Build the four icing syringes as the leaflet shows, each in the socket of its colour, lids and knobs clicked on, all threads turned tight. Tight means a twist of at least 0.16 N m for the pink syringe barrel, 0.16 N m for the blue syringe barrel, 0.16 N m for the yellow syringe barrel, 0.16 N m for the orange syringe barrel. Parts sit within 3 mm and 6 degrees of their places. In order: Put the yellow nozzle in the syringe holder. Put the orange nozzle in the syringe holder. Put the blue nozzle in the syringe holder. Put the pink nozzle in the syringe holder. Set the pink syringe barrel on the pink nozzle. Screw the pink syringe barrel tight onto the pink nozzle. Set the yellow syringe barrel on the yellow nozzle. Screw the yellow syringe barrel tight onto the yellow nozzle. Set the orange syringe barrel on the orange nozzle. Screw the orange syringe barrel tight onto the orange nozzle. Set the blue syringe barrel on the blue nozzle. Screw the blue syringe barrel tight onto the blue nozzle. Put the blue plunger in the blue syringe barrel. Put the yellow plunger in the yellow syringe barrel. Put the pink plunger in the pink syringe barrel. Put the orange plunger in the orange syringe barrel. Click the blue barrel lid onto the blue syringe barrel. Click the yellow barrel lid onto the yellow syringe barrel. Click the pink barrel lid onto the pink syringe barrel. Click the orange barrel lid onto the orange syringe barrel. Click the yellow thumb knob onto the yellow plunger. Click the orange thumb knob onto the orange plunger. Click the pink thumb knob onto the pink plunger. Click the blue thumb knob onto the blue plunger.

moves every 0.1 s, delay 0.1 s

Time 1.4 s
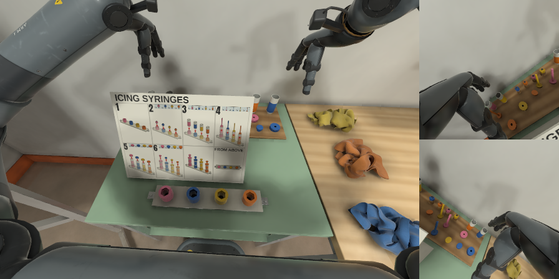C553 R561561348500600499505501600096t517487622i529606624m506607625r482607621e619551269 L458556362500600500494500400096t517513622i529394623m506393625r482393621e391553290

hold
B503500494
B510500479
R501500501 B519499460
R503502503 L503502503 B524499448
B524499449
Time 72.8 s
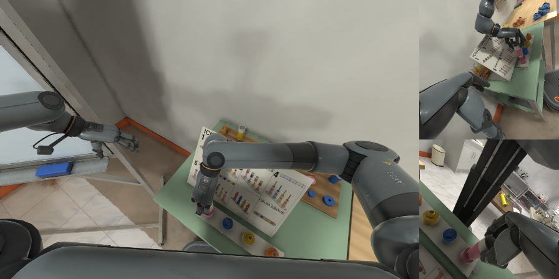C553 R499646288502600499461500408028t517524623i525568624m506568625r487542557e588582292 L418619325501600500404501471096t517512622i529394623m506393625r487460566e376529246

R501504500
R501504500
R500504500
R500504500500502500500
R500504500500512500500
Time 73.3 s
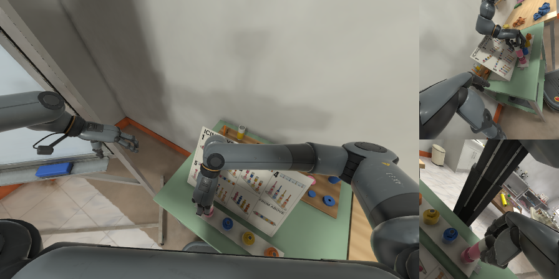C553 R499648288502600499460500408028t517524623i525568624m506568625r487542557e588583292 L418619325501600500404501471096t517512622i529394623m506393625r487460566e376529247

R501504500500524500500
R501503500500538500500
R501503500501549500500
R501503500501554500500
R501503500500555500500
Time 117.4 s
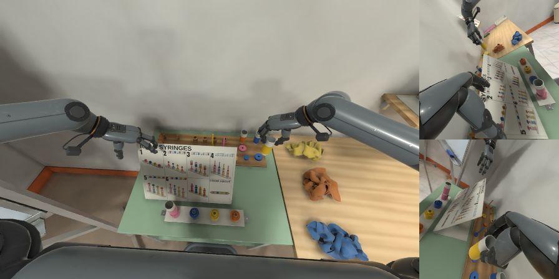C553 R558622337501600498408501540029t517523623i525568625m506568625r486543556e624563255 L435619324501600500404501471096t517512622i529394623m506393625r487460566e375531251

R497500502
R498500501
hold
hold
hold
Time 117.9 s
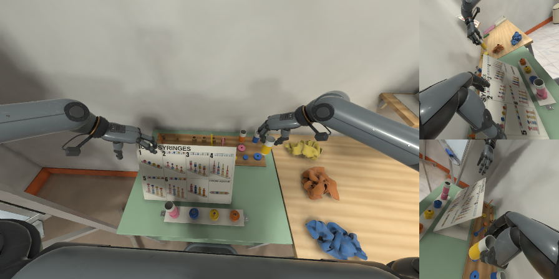C553 R558622337501600498408501540029t517523623i525568625m506568625r486543556e624563254 L435619324501600500404501471096t517512622i529394623m506393625r487460566e376531250

hold
hold
hold
hold
hold
hold
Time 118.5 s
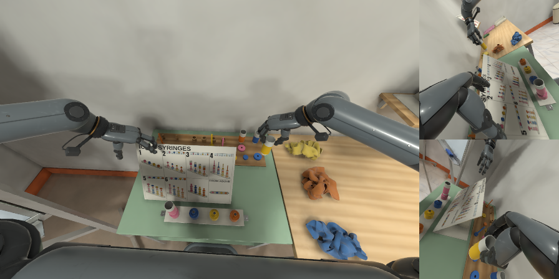C553 R558622337501600498408501540029t517523623i525568625m506568625r486543556e624563254 L435619324501600500404501471096t517512622i529394623m506393625r487460566e376531250

hold
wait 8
Rt503519495m500491497
hold
hold
hold
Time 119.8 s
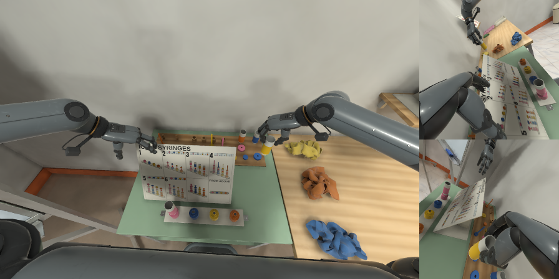C553 R558622337501600498408501540029t517523623i525568625m506568625r486543556e624563254 L435619324501600500404501471096t517512622i529394623m506393625r487460566e376531250

hold
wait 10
R497502497500497500500
R493504493500494500500
R486508487500489500500
R481512482500484500500
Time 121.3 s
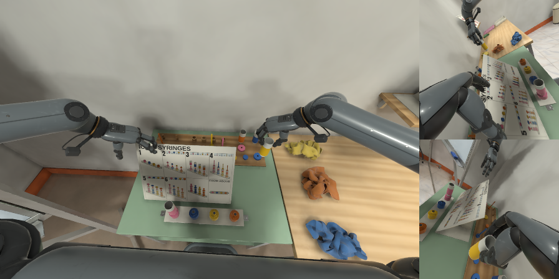C553 R554623334501600498405501531029t517523623i525568625m506568625r486543556e624565255 L435619324501600500404501471096t517512622i529394623m506393625r487460566e376531250

R475515477500479500500
R470517472500475500500
R468519470500473500500
R468520469500472500500
R468520469500472500500
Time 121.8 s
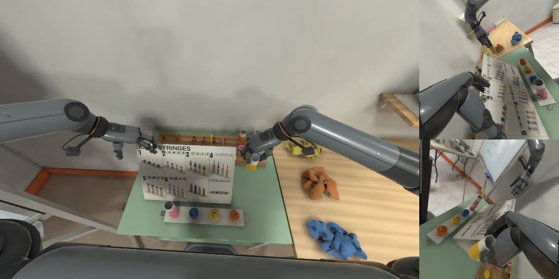C553 R537634317501600499402501479029t517523623i525568625m506568625r486543556e619574261 L435619324501600500404501471096t517512622i529394623m506393625r487460566e376531250

R468520469500472500500
R467520469499472500500
R467520469499472500500
R468521470500473500500
R468521470500473500500
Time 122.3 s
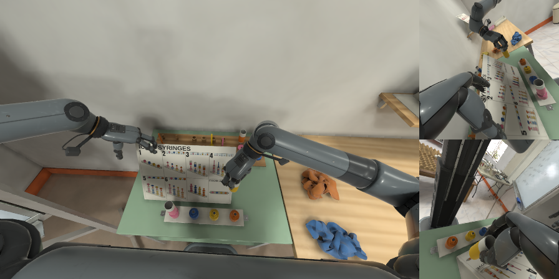C553 R519646301501600498427500432029t517523623i525568625m506568625r486543556e608586271 L435619324501600500404501471096t517512622i529394623m506393625r487460566e376531250

R469522470500473500500
R471523471500475500500
R475522476500479500500
R481520481500483500500
R488517488500490500500
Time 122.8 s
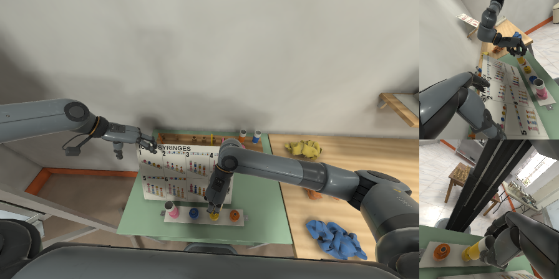C553 R507657288502600498458499409029t517523623i525568625m506568625r486543556e593595280 L435619324501600500404501471096t517512622i529394623m506393625r487460566e376531250

R495514494500496500500
R499510498
R500505499
R500502501
hold
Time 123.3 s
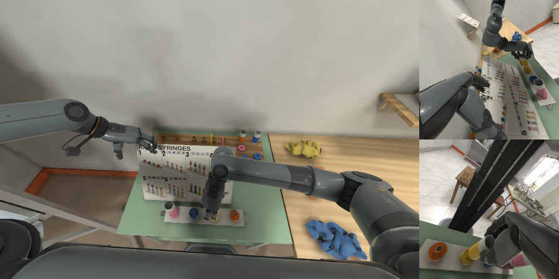C553 R505662287502600498461499408029t517523623i525568625m506568625r486543556e590597280 L435619324501600500404501471096t517512622i529394623m506393625r487460566e376531250

Rt501519495
hold
hold
hold
Rt501515497i499491498m500493497
Rt501513497i500492498m500494497
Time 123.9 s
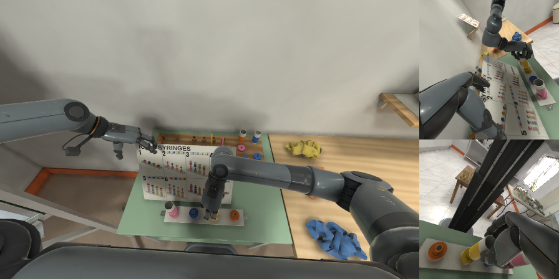C553 R505662287502600498461499408029t517523623i525568625m506568625r486543556e590597280 L435619324501600500404501471096t517512622i529394623m506393625r487460566e376531250

hold
Rm500494498
hold
hold
hold
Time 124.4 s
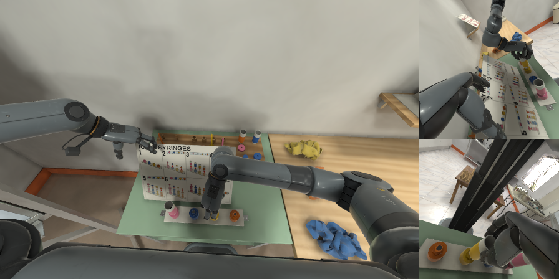C553 R505662287502600498461499408029t516523623i525568625m506568624r486543556e590597280 L435619324501600500404501471096t517512622i529394623m506393625r487460566e376531250

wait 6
R500501499
R501503499
R501505500
R500505500
R500504500
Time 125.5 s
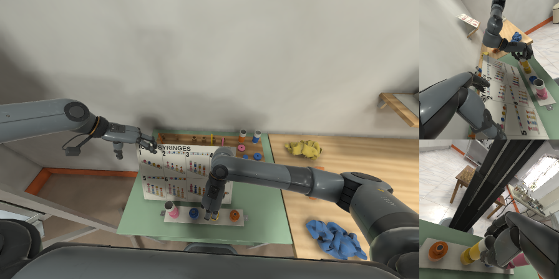C553 R505663287502600498461499408029t516523623i525568625m506568624r486543556e590597280 L435619324501600500404501471096t517512622i529394623m506393625r487460566e376531250

R500503500500501500500t503515497
R500503499500511500500t503517497i499491498m500493498
R501503499500524500500t503519496i499490498m500492498
R501503500500536500500i499489497m500491497
R500502500501544500500
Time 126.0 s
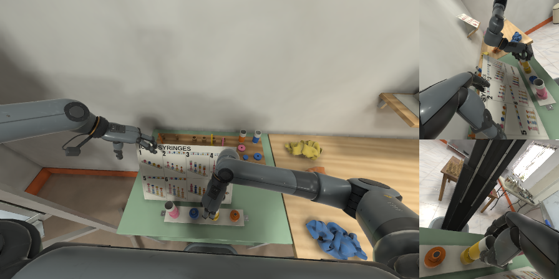C553 R505664287502600498434500425029t517523623i525568625m506568624r486543556e596599273 L435620324501600500404501471096t517512622i529394623m506393625r487460566e376531250

R500502500501547500500
R500502499500549501500
R500502500500549501500
R499502500500549500500
R499502500501548500500
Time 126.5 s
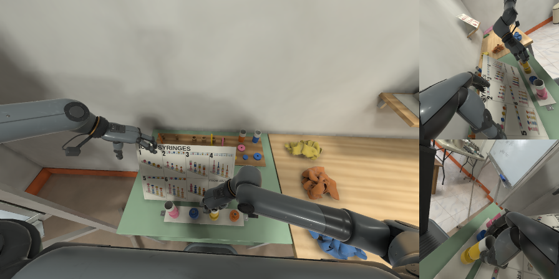C553 R504664287502600498401502514028t517523624i525567625m506568624r486543556e605605247 L435619324501600500404501471096t517512622i529394623m506393625r487460566e376531250

R499502500501548500500
R500502500501549500500
R500502500501549500500
R500502500501549499500
R500502501501549499500
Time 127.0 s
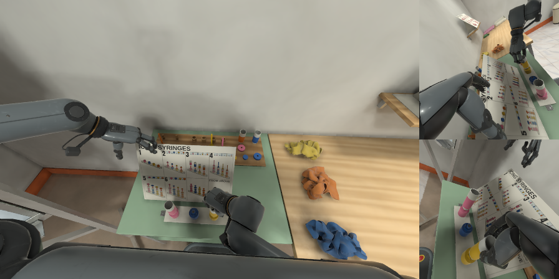C553 R504664287501600498450503587028t517523624i525567625m506568624r486543556e584617210 L435619324501600500404501471096t517512622i529394623m506393625r487460566e376531250

R500502501501549499500
R500502501501547499500e439499467
R500501500501540499500e460501489
R500501500501531499500t502515496i500493498m500494498e481505506
R501501501501517499500t501505499i500497499m500498499e496506511
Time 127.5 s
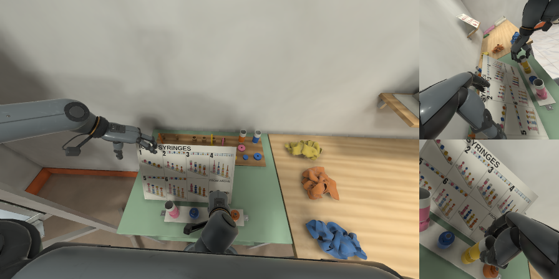C553 R504664287501600499516501599029t517523623i525567625m506568624r486543556e560619198 L435619324501600500404501471096t517512622i529394623m506393625r487460566e376531250

Rt500499500i500501500m500501500e503504509
R500501500500501500500t500499500i500501500m500501500
R500501500500499500500t500499500i500502500m500502500
R500500500500489500500t500498500i500502500m500502500
R500498500499476500500t501495500i501507500m500506500r500499502
